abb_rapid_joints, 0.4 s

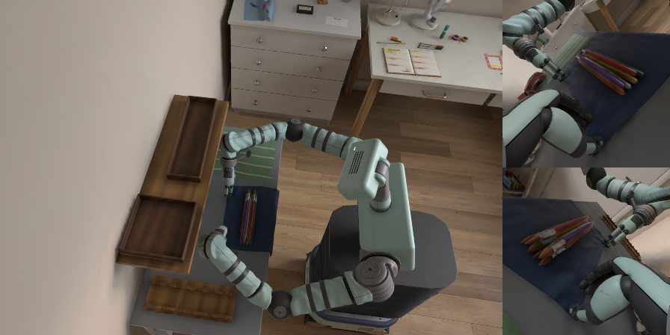R joints 89 48 -47 70 133 -96 -26, 648 -120 813, 1 1 -100, -2 100 1, 25, tips 12 21 104, 18 58 105, 4 58 105. L joints 82 35 -24 71 121 -115 -12, 643 103 813, 0 2 -100, 1 100 2, 25, tips 13 -20 104, 17 -58 105, 3 -58 105. Torso joints 85. Base. Camera 523 629 2111, 3 -55 -83, -99 -12 4
T_ROB_R: MoveAbsJ [89.3,48.1,-46.7,69.6,132.9,-95.5,-25.7], vmax, fine, tool0;
T_ROB_R: g_MoveTo 24.9;
T_ROB_R: Set_thumb [12.5,20.6,104.2];
T_ROB_R: Set_index [17.7,58.0,105.3];
T_ROB_R: Set_middle [3.9,58.1,105.4];
T_ROB_L: MoveAbsJ [81.9,35.5,-23.9,70.5,120.9,-115.3,-12.3], vmax, fine, tool0;
T_ROB_L: g_MoveTo 25.0;
T_ROB_L: Set_thumb [12.7,-20.4,104.0];
T_ROB_L: Set_index [17.1,-57.8,105.3];
T_ROB_L: Set_middle [3.3,-58.1,105.1];
Set_torso [85.0];
Set_base [0.0,0.0,0.0];

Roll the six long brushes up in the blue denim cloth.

T_ROB_R: MoveAbsJ [89.1,47.7,-46.8,68.7,132.7,-95.5,-26.2], vmax, fine, tool0;
T_ROB_R: g_MoveTo 25.2;
T_ROB_R: Set_thumb [13.4,20.2,104.9];
T_ROB_R: Set_index [17.7,58.2,105.3];
T_ROB_R: Set_middle [2.9,58.1,105.3];
T_ROB_L: MoveAbsJ [81.8,35.2,-24.0,69.9,120.5,-115.1,-12.9], vmax, fine, tool0;
T_ROB_L: g_MoveTo 25.5;
T_ROB_L: Set_thumb [12.7,-20.2,105.0];
T_ROB_L: Set_index [18.7,-59.2,105.8];
T_ROB_L: Set_middle [3.3,-58.4,105.3];
Set_torso [84.1];
